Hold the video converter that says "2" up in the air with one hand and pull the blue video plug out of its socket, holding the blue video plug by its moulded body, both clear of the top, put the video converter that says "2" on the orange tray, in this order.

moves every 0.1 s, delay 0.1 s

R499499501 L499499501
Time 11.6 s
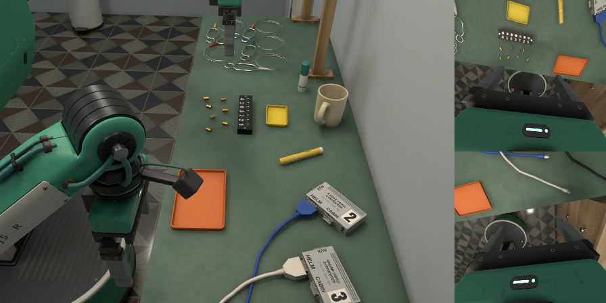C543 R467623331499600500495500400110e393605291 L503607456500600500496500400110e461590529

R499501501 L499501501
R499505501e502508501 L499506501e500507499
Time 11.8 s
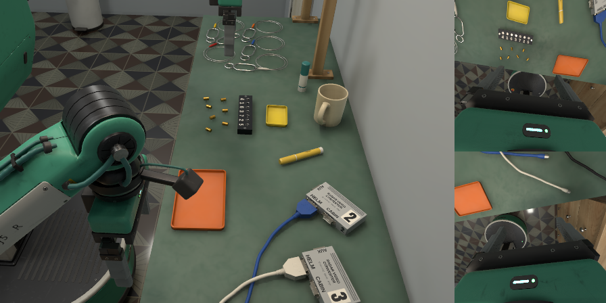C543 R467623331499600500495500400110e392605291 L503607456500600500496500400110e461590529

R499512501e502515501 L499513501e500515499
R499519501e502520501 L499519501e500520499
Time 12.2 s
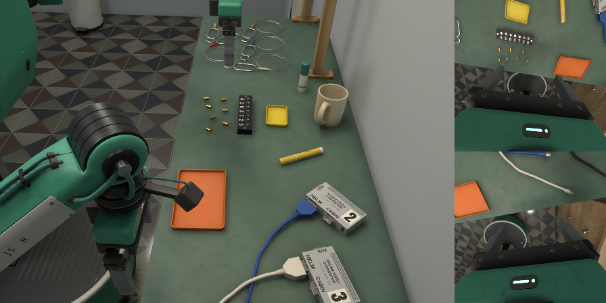C543 R467630331499600500495500400110e392611291 L503614456500600500496500400110e461595529

R499519501e501519501 L499519501e500520499
R499515501e502517501 L498515501e500517499
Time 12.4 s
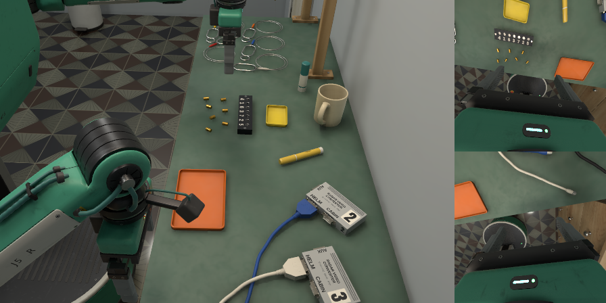C543 R467635331499600500495500400110e392615291 L503619456500600500496500400110e461600529

R499514501e502517501 L498515501e500516499
R499513501e502517501 L499514501e500515499
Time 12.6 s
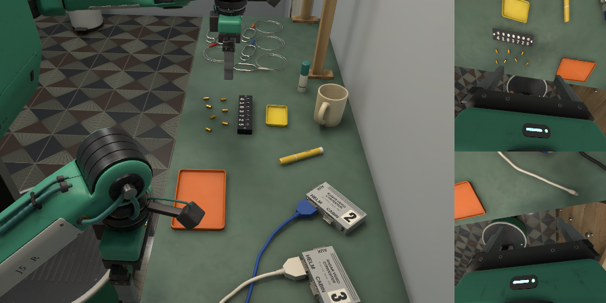C543 R467639331499600500495500400110e392620291 L503623456500600500496500400110e461606529

R499513501e502516501 L500514501e500515498
R499514501e502516500 L499514501e500516499
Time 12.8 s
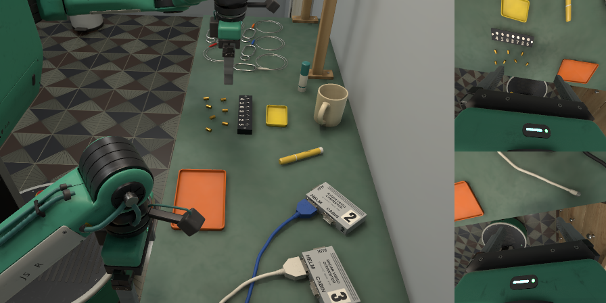C543 R467641331499600500495500400110e392622291 L503626456500600500496500400110e461607529

R499516501e502519501 L499517501e501519499
R499516501e502520501 L499517501e500519499
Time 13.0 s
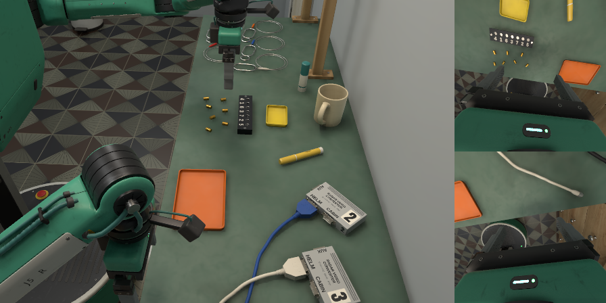C543 R467645331499600500495500400110e392625291 L503629456500600500496500400110e461611529

R499517501e502518501 L499516501e500518499
R499516501e502518501 L499516501e500517499
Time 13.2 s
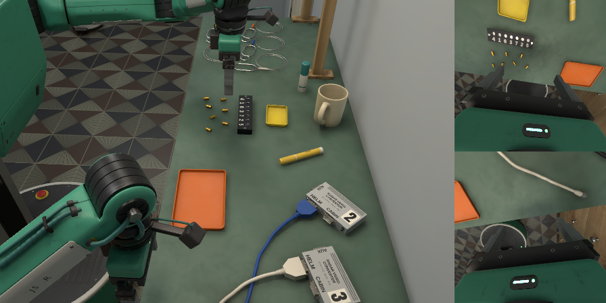C543 R467649331499600500495500400110e392629291 L503633456500600500496500400110e461615529

R499516501e502518501 L499517501e500518499
R499516501e502518501 L499516501e500517499
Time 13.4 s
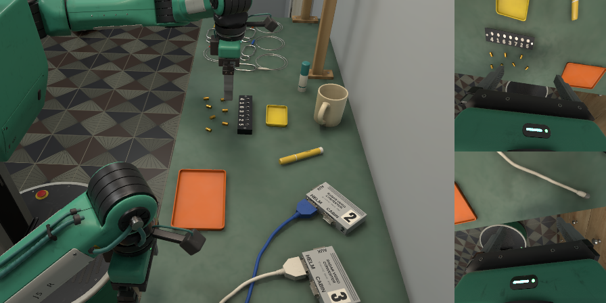C543 R467652331499600500495500400110e392633291 L503637456500600500496500400110e461618529

R499515500e502518501 L499515501e500517499
R499511501e503517501 L499511501e501515498
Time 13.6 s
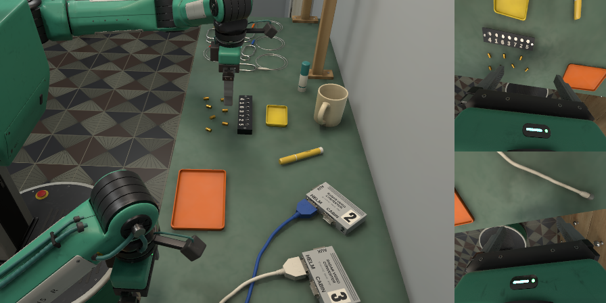C543 R467656331499600500495500400110e392637291 L503641456500600500496500400110e461622529

R499505501e504512501 L499506501e501510497
hold
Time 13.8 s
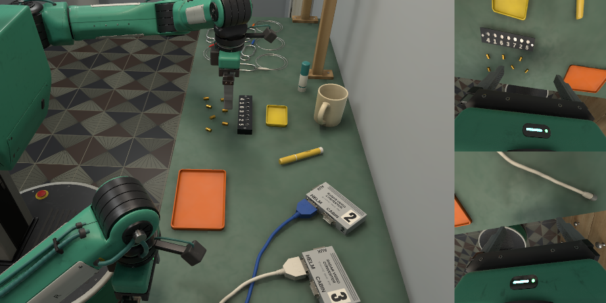C543 R467659331499600500495500400110e392640291 L503643456500600500496500400110e461625529

hold
hold
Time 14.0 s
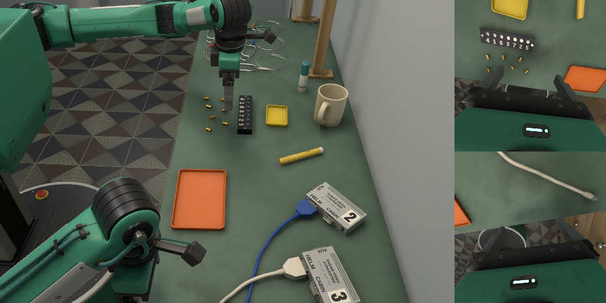C543 R467658331499600500495500400110e393642291 L503643456500600500496500400110e461626529

hold
R508500506499502498483e508498503 L501500499500501496460e500497502
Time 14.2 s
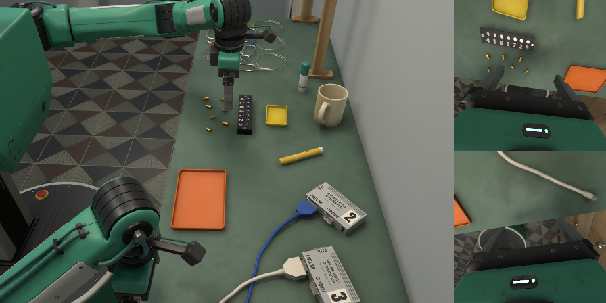C543 R467658331499600500495500400110e393641291 L503643456500600500496500400110e461626529

R518500512498505496500e516494506 L502499497500502492460e500492505
R527500518496507494500e522491508 L503499495500503489460e499488509
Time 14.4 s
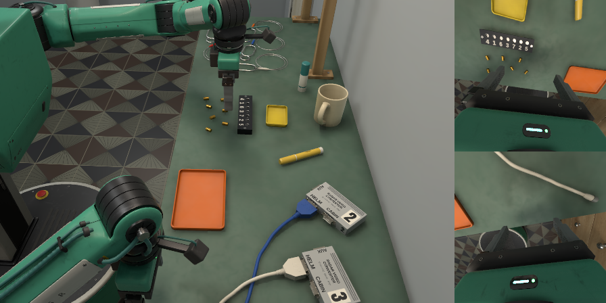C543 R470659332501600499493500400093e393641291 L503643455504600500495500400097e461626529

R534500522496508492500e526489511 L504500493499504486476e496486510
R540500525495510490500e530486514 L505499492499504483500e496484510
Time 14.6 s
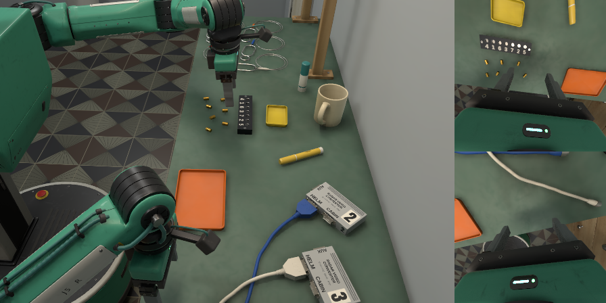C543 R476659336505600496487497401093e398639293 L504643454513599500492501400063e460623531

R544500527495511489500e534488518 L506499492500505482500e497490508
R546500528495511489500e538495523 L506499491500505482500e499497505
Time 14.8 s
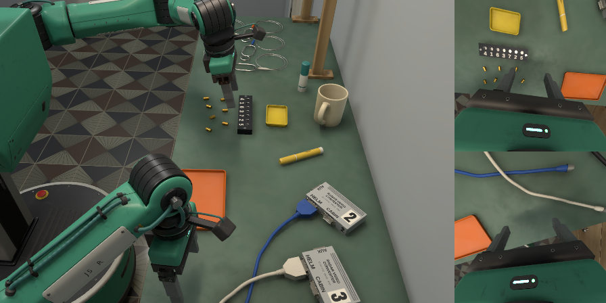C543 R485659342512599492479494402093e404636296 L506643452526597499489502401063e459619534

R546500528494511489500e540501528 L506499491499505482500
R545500528494511489500e538503530 L505498491499505481500
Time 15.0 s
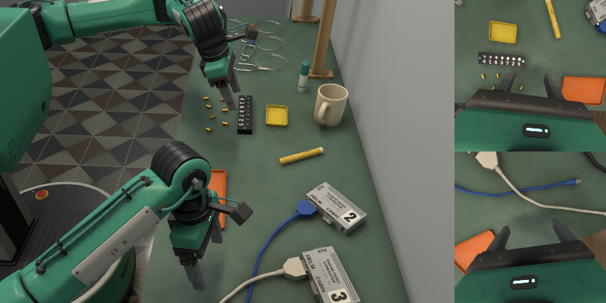C543 R495660347518597487471492405093e412634300 L507643450538592498486504401063e459618535

R545499529495511488500e537501532 L505498491500505481500
R546500529495512488500 L505497490500505481500
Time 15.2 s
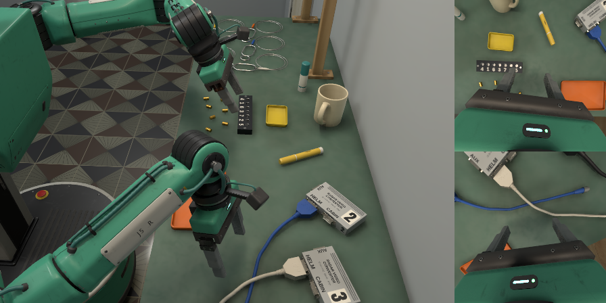C543 R505660353524595481462491408093e420635307 L508643447551586496482506402063e459619536

R545500528494512489500 L505498490500505482500
R545499528494511489500 L505497490499505482500e500512502
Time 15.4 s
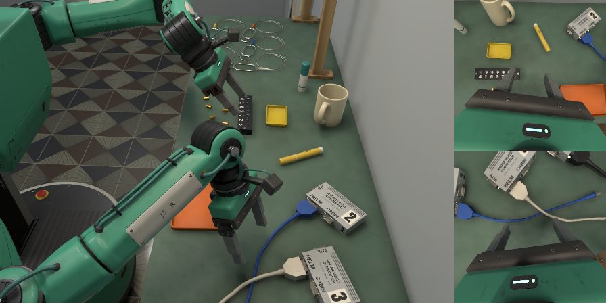C543 R515660359530592474453491412093e428635314 L510642445562578494480508402063e459619537

R545499528494511488500 L504496491499505482500
R545500528494511488500 L504496491499505481500
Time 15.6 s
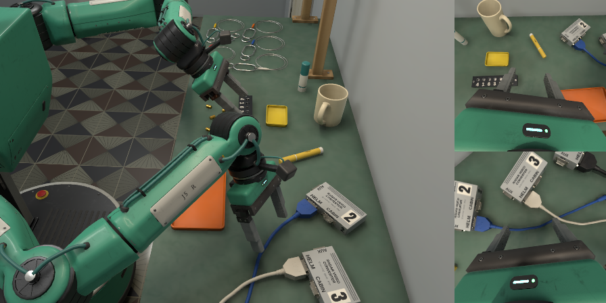C543 R525660364534588468446491417093e435634322 L511642443571570491477511403063e459621537

R544500528494511489500 L504496490500505481500
R543499527495511489500 L504497490500505482500
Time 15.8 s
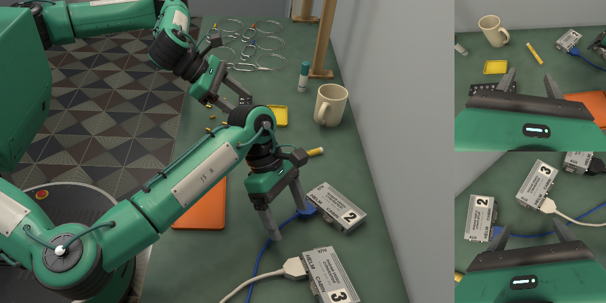C543 R535660370538584461438492422093e442634332 L512641441580559488475514404063e458623538

R540499526495510489500e523495552 L503496490500505482500
R536499523495509490500e519494551 L502496491500504484500
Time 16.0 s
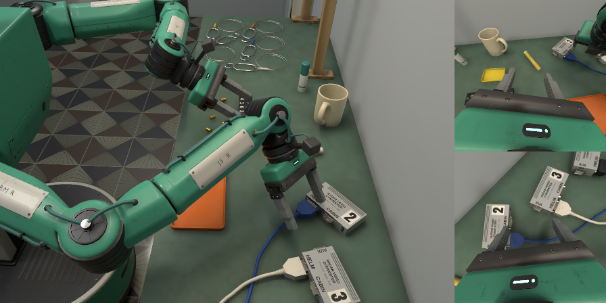C543 R544660376541579455431494428093e448633342 L513641439587548485474517405063e458624538

R532498521496508491500e516495551 L501496491499504486500
R527499517497507493500e512498549 L501496493499503488500
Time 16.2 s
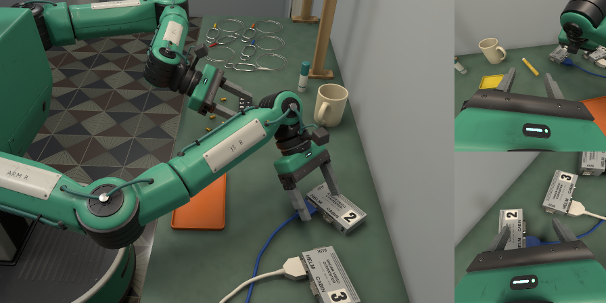C543 R552660380542575449426496433093e452631353 L514640437591538482474520406063e458626538

R523500515497506494500 L501498495500503489500
R517500512497505495500 L501498495500502491500
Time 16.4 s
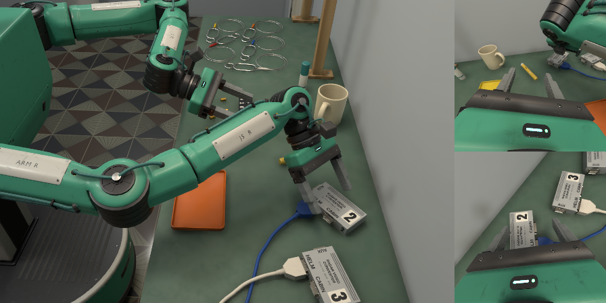C543 R558660384543572445423498437093e454631363 L514639435593530480473522406063e458627538

R512499509498503496500 L500498496500502494500
R506499504499502497500 L499497498500501497500
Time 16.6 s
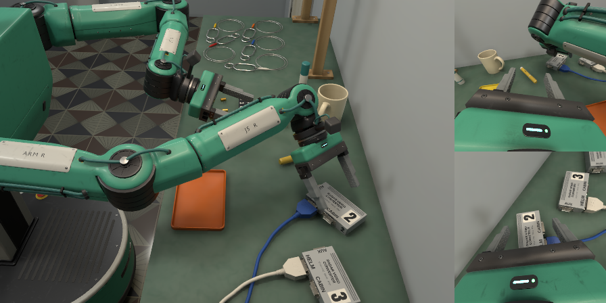C543 R562660386543569442420499439093e456630372 L514639434595524479473524407063e458628538

hold
L499499499
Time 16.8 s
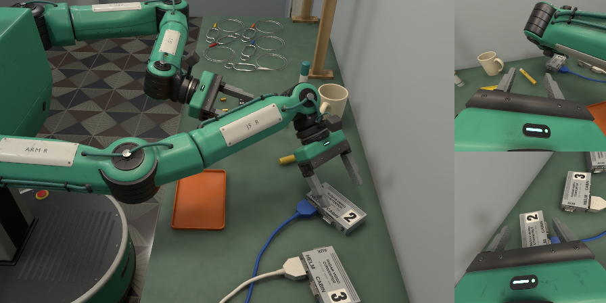C543 R563660387544568441420500440093e456629376 L514639434595522478473524407063e458629538

hold
R499500500
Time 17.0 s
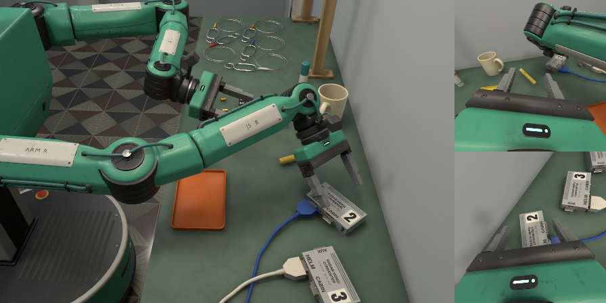C543 R563660387544568441420500440093e456629376 L514639434595522478473524407063e458629538

hold
hold
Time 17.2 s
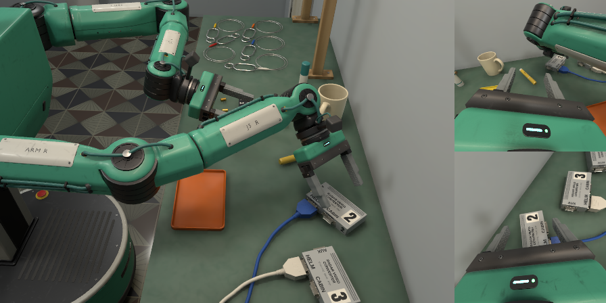C543 R563660387544568441420500440093e456629376 L514639434595523478473524407063e458629538

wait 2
R502505495500500501496 L499499501
R505512490501500501500
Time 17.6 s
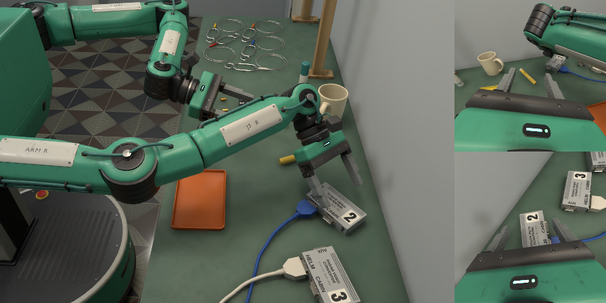C543 R563660387544568441420500440093e456629376 L514639434595523478473524407063e458629538

R507517487 L499499500
R507517485501499500500
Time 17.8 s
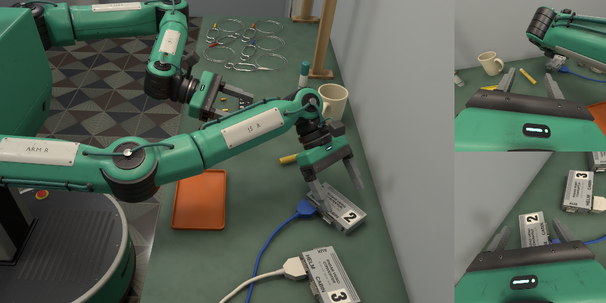C543 R564663385543569441420500440093e456630377 L514639434595523478473524407063e458629538

R507515487501499501500
R505513488
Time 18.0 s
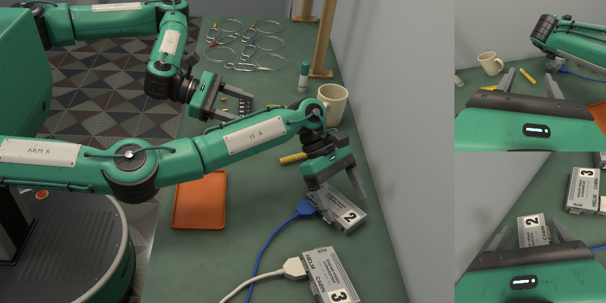C543 R566667382543569442420500440089e456632377 L514639434595523478473524407063e458629538

R503510492
R502507494501500500500
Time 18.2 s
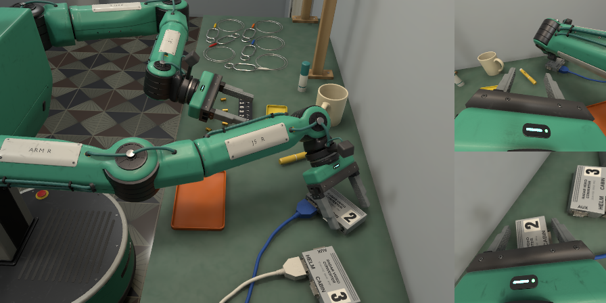C543 R568670379543570443420499440089e456632379 L514639434595523478473524407063e458629538

R500502497
hold
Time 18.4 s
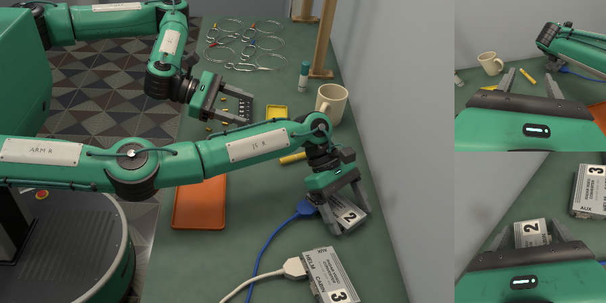C543 R569672378542570443420500440089e456633381 L514639434595523478473524407063e458629538

hold
R498499500500500500460
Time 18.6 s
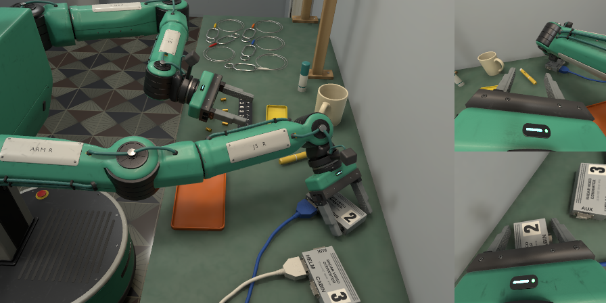C543 R569672378542570443420500440089e456633381 L514639434595523478473524407063e458629538

R498499500500500500460
R498499500500500500460
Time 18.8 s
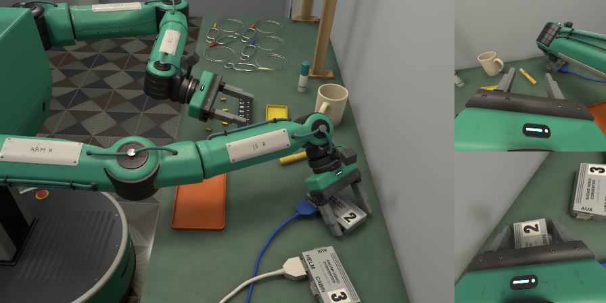C543 R569673378542570443420500440076e456633381 L514639434595523478473524407063e458629538

R498498500500500500490
R498498499500500499490
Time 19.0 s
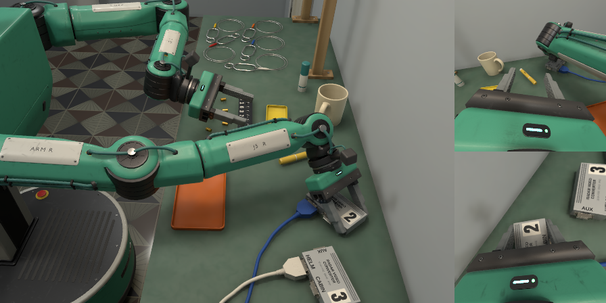C543 R569673378542571443420500440065e456633381 L514639434595523478473524407063e458629538

R497498499500500499490
R497499499
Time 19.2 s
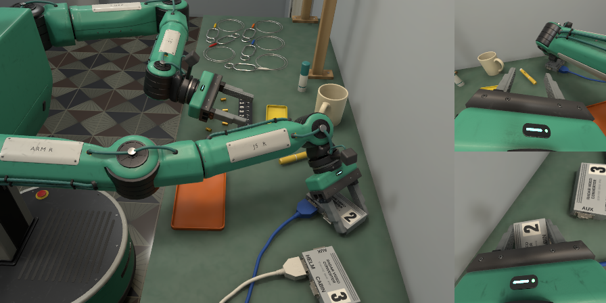C543 R569672378543570443420500440065e456633381 L514639434595523478473524407063e458629538

hold
hold
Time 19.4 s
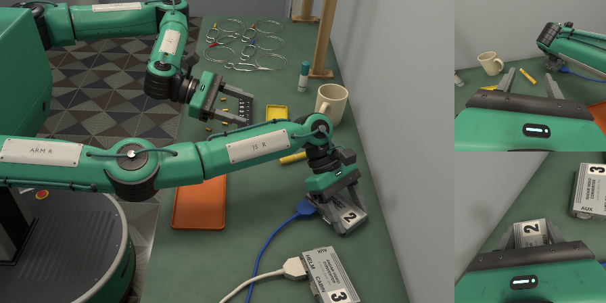C543 R569672378543570443420500440065e456633380 L514639434595523478473524407063e458629538

hold
hold
hold
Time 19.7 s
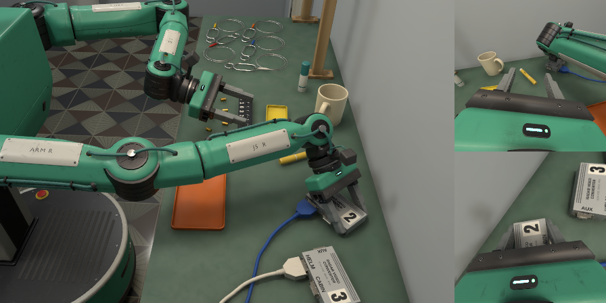C543 R569673378543570443420500440065e456633380 L514639434595523478473524407063e458629538

hold
R497498500
R496497500
hold
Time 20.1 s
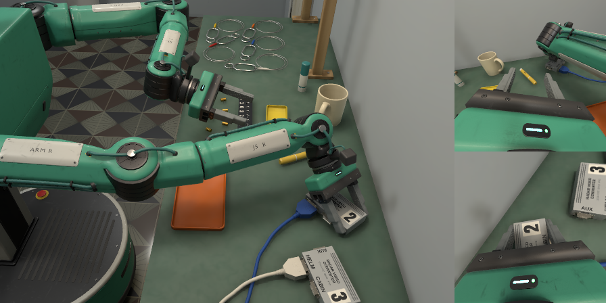C543 R569672378543570443420500440065e456633380 L514639434595523478473524407063e458629538

hold
R498488500 L501499491500500499495e503498490
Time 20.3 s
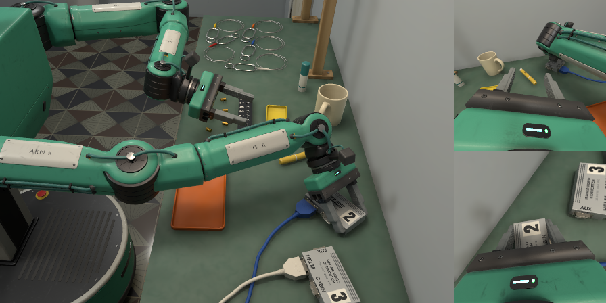C543 R568672378543570443420500440065e456633379 L514639434595523478473524407063e458629538

R498477499 L503501481500501499500
R496470496501502499500 L504502475
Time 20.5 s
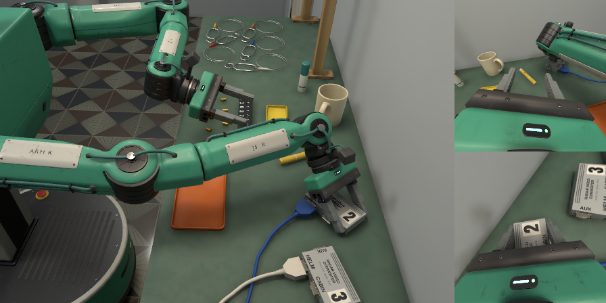C543 R568671378543570443420500440065e456633379 L515639433595522478473524407059e459628537

R494470494502505498500 L504502473500501499500
R491476489503510496500 L505502472500501499500e506501472
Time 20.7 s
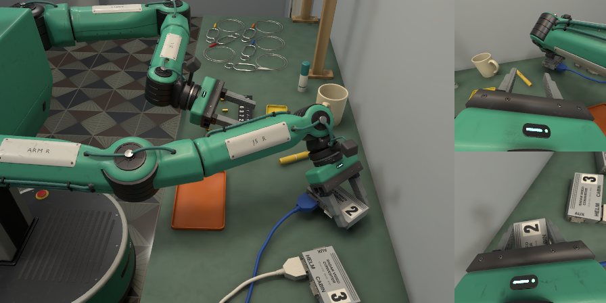C543 R568665377543570443419501441065e456630377 L516640427595522477472524407058e460629532

R488485484505514494500e499493491 L505502472
R487490481506515493500e499496487 L506502472501501499500
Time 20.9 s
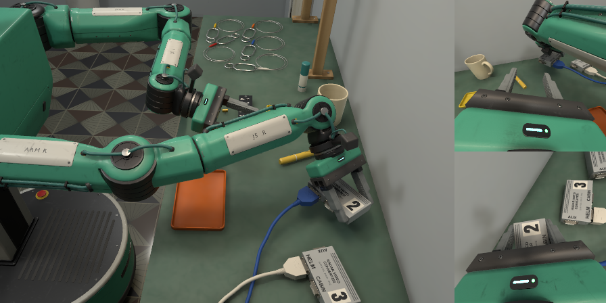C543 R567660375541570442416505446065e456628376 L517641421595521477472525407058e461629526

R486490480506516492500e499498487 L505501472501502499500
R485494481506516492500 L505503473
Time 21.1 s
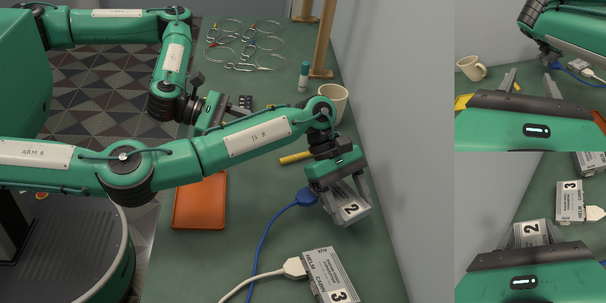C543 R565658371539570440411512456065e456627371 L519641415595521477472525407058e462628520

R486493481505516492500 L505503473500501499500
R486492480506517493500 L505502472500501499500
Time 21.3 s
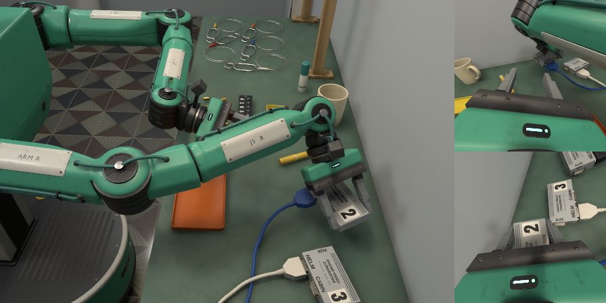C543 R562657367536570439407519468065e455628367 L520642409595521475471526408058e463629515

R486493481506517493500 L505501472
R486492482506516492500 L505501473500501499500
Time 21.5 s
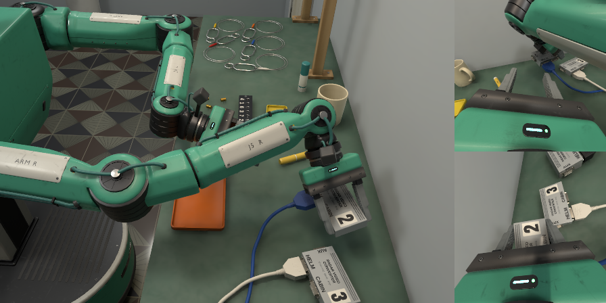C543 R559655362532571437405526481065e455628364 L521643403595520475470526408058e463630509

R486492482505516492500 L505502473500502499500
R487492481506516492500 L505502473e498500473
